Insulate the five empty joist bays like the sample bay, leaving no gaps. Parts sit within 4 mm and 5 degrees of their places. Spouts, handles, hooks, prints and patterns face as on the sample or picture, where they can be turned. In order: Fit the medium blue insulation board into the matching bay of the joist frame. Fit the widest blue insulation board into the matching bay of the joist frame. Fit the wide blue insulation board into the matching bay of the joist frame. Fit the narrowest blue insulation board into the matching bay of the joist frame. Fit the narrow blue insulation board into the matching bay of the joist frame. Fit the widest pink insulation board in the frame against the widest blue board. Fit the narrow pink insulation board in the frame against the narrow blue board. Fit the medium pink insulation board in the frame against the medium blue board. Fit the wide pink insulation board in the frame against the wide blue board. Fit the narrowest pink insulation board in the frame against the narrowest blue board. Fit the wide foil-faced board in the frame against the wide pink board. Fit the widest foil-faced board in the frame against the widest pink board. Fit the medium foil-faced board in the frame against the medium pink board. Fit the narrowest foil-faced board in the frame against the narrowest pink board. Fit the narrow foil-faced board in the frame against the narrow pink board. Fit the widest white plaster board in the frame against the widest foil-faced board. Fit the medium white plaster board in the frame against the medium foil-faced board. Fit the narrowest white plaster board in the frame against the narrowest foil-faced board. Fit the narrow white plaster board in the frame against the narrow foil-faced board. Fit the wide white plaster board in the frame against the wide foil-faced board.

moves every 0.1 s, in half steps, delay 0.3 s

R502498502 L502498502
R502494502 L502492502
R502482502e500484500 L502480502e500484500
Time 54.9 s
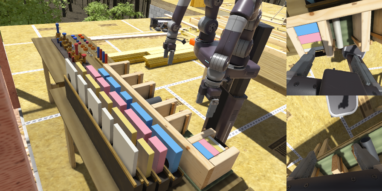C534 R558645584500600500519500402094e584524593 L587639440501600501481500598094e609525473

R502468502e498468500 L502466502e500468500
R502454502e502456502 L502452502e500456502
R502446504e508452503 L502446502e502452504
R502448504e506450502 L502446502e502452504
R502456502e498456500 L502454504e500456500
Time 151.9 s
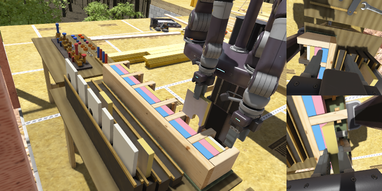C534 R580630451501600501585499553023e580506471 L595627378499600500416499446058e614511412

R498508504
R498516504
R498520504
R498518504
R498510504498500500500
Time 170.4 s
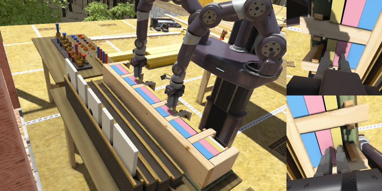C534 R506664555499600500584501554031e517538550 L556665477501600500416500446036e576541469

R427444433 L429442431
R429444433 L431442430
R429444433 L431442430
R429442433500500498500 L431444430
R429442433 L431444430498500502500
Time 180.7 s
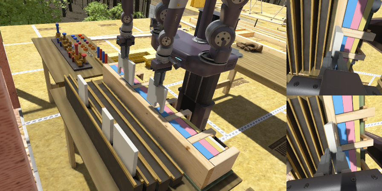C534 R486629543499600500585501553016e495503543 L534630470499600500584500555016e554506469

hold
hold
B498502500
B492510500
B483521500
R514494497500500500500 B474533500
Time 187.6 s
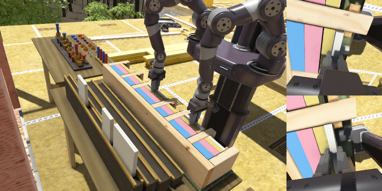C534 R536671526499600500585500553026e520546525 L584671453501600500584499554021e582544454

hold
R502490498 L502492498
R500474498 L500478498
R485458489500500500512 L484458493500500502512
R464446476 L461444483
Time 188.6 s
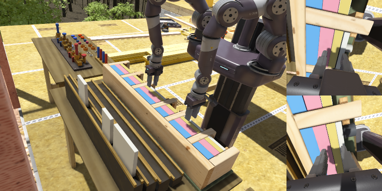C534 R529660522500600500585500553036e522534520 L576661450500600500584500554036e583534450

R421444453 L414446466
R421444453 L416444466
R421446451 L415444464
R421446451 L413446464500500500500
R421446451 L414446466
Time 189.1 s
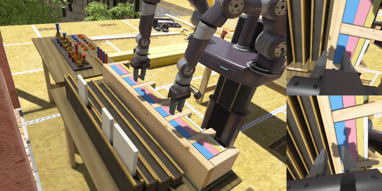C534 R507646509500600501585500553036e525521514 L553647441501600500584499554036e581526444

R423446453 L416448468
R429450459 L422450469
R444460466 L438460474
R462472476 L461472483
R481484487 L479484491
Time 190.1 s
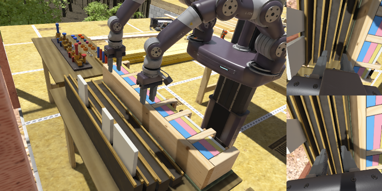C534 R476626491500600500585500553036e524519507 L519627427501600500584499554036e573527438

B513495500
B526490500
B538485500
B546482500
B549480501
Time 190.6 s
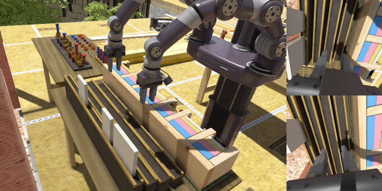C534 R476625491499600500585500553036e522519507 L519626427501600500584500554036e571527438

B548481501
B541483500
B531488500
B518493500
R514492503500498502500
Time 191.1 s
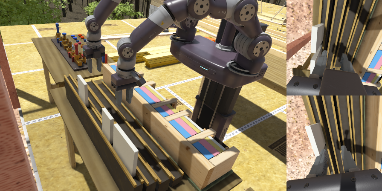C534 R449626485500600500584500553036e498520502 L492627421501600500584499554036e547527433

hold
hold
hold
hold
hold
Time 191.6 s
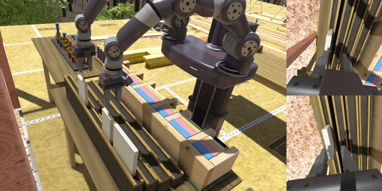C534 R441625484499600500584500554036e489518500 L485627420501600500584499554036e539526431

hold
R506496500
hold
hold
R496498494 L496498494
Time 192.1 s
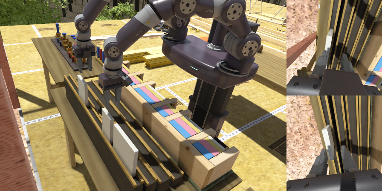C534 R441626484500600500584500554036e489519500 L484627420501600500584499554036e538527431

R487498489 L485500489
R483498487 L483500485
R489498489 L487498487
R495498492 L495496492
L502496498500498502500
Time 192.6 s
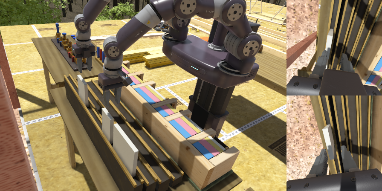C534 R440625483499600500584500554036e488520500 L483627419501600500584499554036e537528430

hold
hold
R498526500500502500500 L496530498
R496554498502502498500 L492558499500502500500
R496560498 L494562498
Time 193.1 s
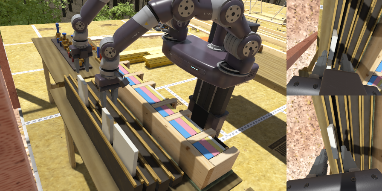C534 R438625481499600500584500554036e487521499 L481626417500600500583499555036e536529429

R498546498 L498548498
R504528500 L504530500
R508516501 L508516501
L506506502
R504502500
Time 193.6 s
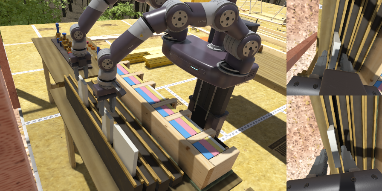C534 R436637481501600501585499553036e484530497 L479638417501600500584499554036e533538429

hold
L502500498
hold
R504496500500500500474 L504498500500500500474
hold
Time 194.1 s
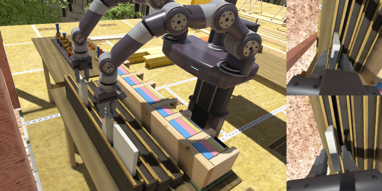C534 R437639481501600501585499553036e483532497 L479641417501600500584499554036e533540429

hold
R502498500
R502490500 L502488500
R502474500498500502493 L504474500500500500493
R508454505 L510454503
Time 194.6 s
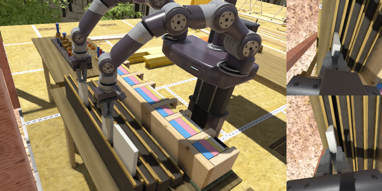C534 R437639481501600501585499553016e483532497 L479641417501600500584499554016e533540429

R521438515 L527438512
R540440531 L548440525
R561462550 L575464541
R577488565 L592486552
R581500571 L598496556
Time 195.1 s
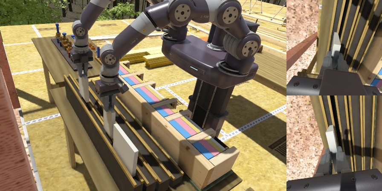C534 R438632483500600500584500553016e486525499 L481633418501600500584499554016e535533430

R583504571502500498500 L598498554
R583506571 L598500554
R581506569 L600500553
R576504563500500498500 L600500553
R564502552 L600500555
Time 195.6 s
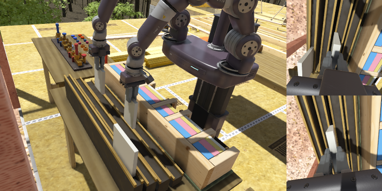C534 R458629501499600500585500553016e493513508 L505629432500600500584500554015e547518437

R544500535 L600500555
R523498518 L596500554
R510498505 L589500548
L573500539
L552500527
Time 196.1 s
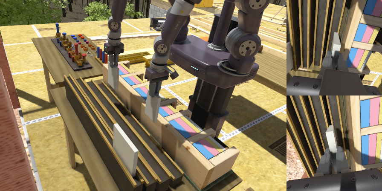C534 R473631514500600500585500553016e498508516 L530629447500600500584500554015e558510445

L529500514
L514498505
L506498502
hold
hold
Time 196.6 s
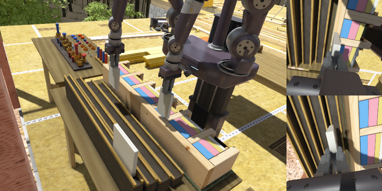C534 R473631515500600500585500553016e498509517 L543630454500600500584500554015e565507450

B496498500
B486494500
B471488500
B458483500
B450479500
B448478500
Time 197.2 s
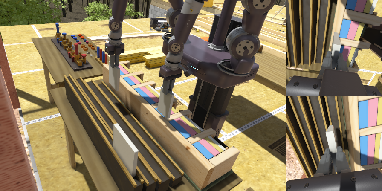C534 R474631516501600501585499553016e499508519 L544630456501600501584499554015e567507453

B451480500
B460484499
B473489499
B488495500
hold
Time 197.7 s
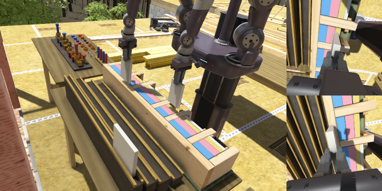C534 R489631537500600500585500553016e514508541 L559630478500600500584500554015e582507475

hold
hold
hold
R507494508
hold
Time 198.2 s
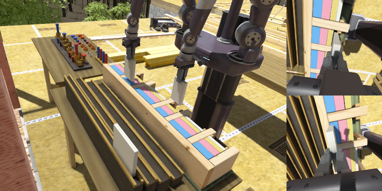C534 R494631544500600500585499553016e518509546 L564630484501600500584499554015e586507480

hold
hold
hold
hold
L504506500
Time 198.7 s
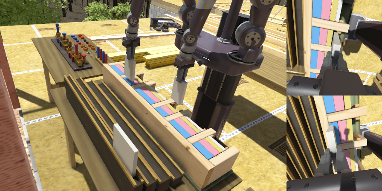C534 R494631545500600500585500553016e518508547 L564630485501600500584499554015e586507481

L506514500
L506518498
L504516496500498500500
L502508496
hold
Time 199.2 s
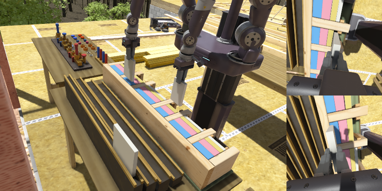C534 R494631545500600500585500553016e518508547 L564631485501600500584499554015e585508481

hold
hold
hold
hold
L504510502498502502500
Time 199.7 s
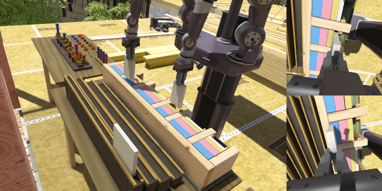C534 R494631545500600500585500553016e518508547 L564634484501600500584499555015e583510481

L504522504
L506524504500502502500
L504520500
L504518498
L504514498
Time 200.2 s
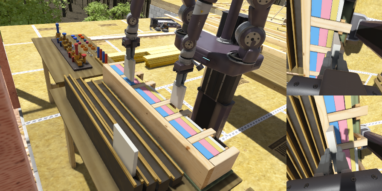C534 R494631545500600500585500553016e518509547 L564637485500600499584500554015e581512482

L502506498
L502500500
hold
hold
R515494513 L502514498
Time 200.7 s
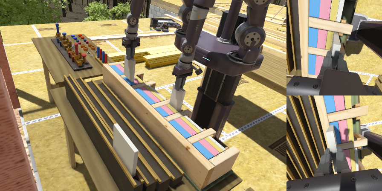C534 R494631545500600500585500553016e518508547 L564642485500600500584500554015e578516482

R528494530 L502532498
R548492553 L504548500
R563492572e512490525 L504554500e492556503
R576492583 L504558500e500562500
R578492587e515490539 L502558500e502562500
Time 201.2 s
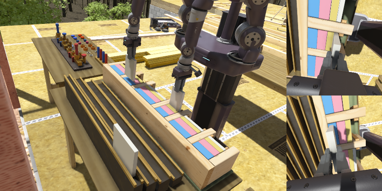C534 R496631548500600500585500553016e519508549 L564646484500600500584500554015e576519483

R578490587 L504558500e502562500
R576490585 L502556498
R574492581 L502550498
R565492574500498500500 L504538498
R550490553 L504522498
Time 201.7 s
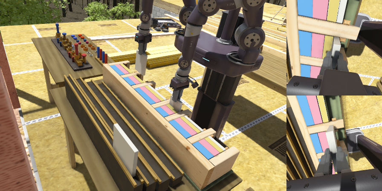C534 R513630569500600501585500553016e525504566 L564662485500600500584500554015e574535483

R532492534 L502510500
R515494515 L502502498
L500500498
hold
hold
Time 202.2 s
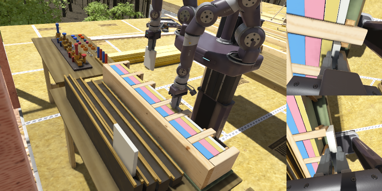C534 R528629586500600500584500554016e535503580 L564671485500600500584501554015e575545483

hold
hold
R504498498
R502498498
hold
hold
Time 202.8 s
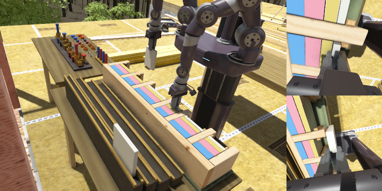C534 R528629587500600500584500554016e536503581 L564671484500600500584501554015e575545483

hold
L502500498500500500511
hold
hold
hold
hold
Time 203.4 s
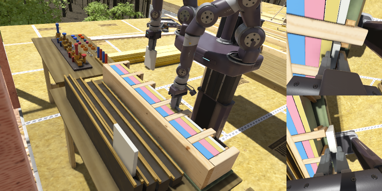C534 R528629587500600500584500554016e536503581 L564671485500600500584501554026e575545483

hold
L502492498
L502476498
L504472498
L502480498
hold
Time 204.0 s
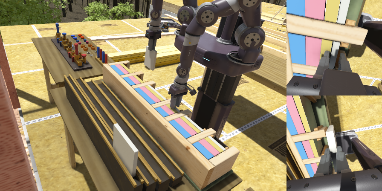C534 R528629587500600500584500554016e536503581 L564670484500600500584501554026e575545483

hold
hold
L502498500500500500473
hold
hold
hold
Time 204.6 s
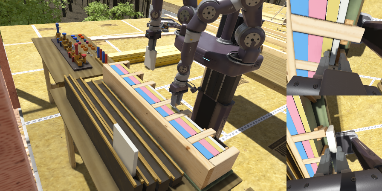C534 R528629587500600500584500554016e536503581 L564667484500600500584501554026e576541483

L502502498
L502508498
L502514498
L502516498
L502516500
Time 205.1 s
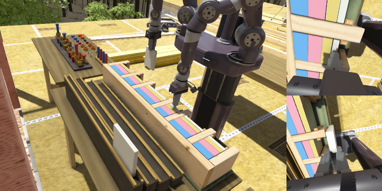C534 R528629587500600500584500554016e536503581 L564667484500600499584501554000e576541483

L502514500
L502510500
L502506498
hold
L502490496
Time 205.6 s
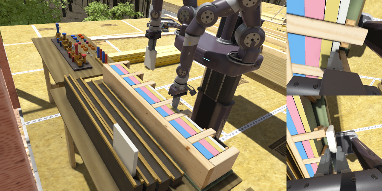C534 R528629587500600500584500554016e536503581 L564671484500600499584500554000e575545483

L497474488500500502536
L482454465e476454476
L468446442500500500500e453444457
L457446425
L448452413
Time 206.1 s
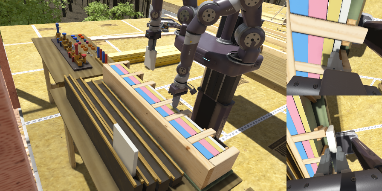C534 R528629587500600500584500554016e536503581 L563668483499600499584501554013e576543482

L446452409
L446450407498500498500
L448450407
L448452409e500464438
Re498498500 L446452409e531476450
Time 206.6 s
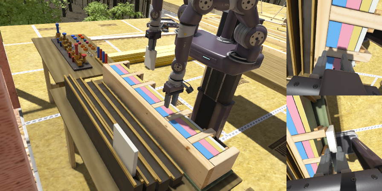C534 R528629587500600500584500554016e536503581 L551655463499600500584500554036e562529466

L444446414
L450448411500498500500
L450452411
L448452411
L448452411
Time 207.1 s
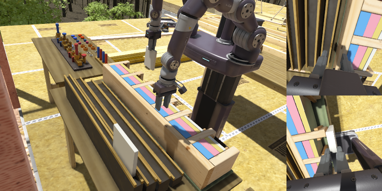C534 R528629587500600500584500554016e536503581 L537642440500600500584500554036e561521451

L454456417
L461460426
L470468446
L482480465
L493490484
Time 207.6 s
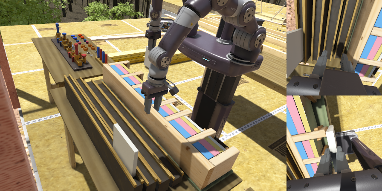C534 R528629586500600500584500554016e536503581 L524630417501600500584499554036e564521441

hold
hold
hold
hold
B501500500
B508504500
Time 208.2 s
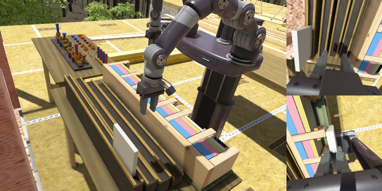C534 R528629587500600500584500554016e536503581 L520627411500600500584500555036e564523438

B521512500
B534520500
L497506484 B543524501
B546525501
B542523501
B531518500
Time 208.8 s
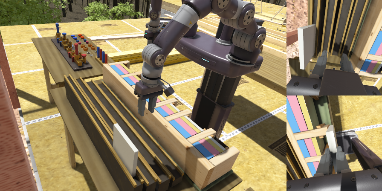C534 R525629581499600499584501554016e532503573 L517626405500600499584501554036e560523430

R509500513 B516509500
hold
hold
hold
hold
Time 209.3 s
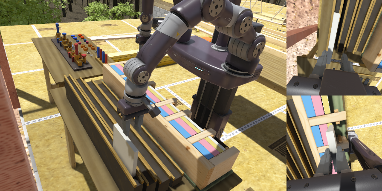C534 R513629558500600501584499554016e522503555 L506628382501600501584499555036e551522411

hold
hold
hold
hold
hold
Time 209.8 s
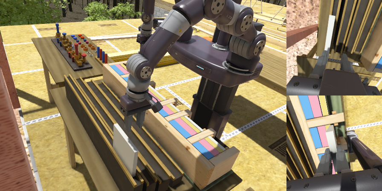C534 R514629561500600500584500554016e522503555 L507627385500600500584500555036e550523412

hold
R504504500 L494500494
R506514502 L487500489502500500500
R508518501500502500500 L485498489
R508514501 L487496493
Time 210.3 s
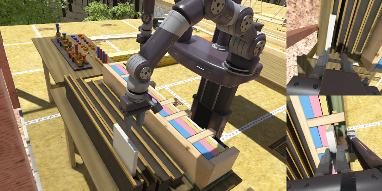C534 R514629561500600500584500554016e522503555 L507626385500600500584500555036e550522412

R506506502 L496498496
hold
L504498500
hold
hold
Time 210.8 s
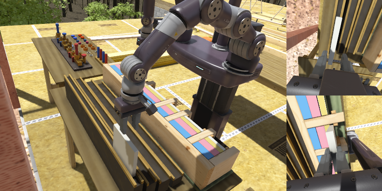C534 R515634561500600500584500553016e522507556 L503627383501600501584499555036e549525411

hold
R504508500
R504518502
R504522500
R504518500
R504516498
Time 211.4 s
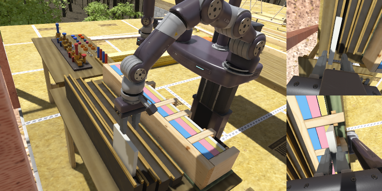C534 R515635561500600500585500553016e522508556 L503627383501600500584499555036e549525411

R502512498
R502506498
hold
hold
hold
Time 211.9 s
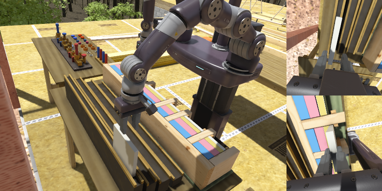C534 R515641561500600500585500553016e522514556 L503627383501600500584499555036e549525411

hold
R504512498 L496528500
R502530498 L492556503500500498500
R502546498 L494562502
R502554498 L498546500
R504558498 L502530500
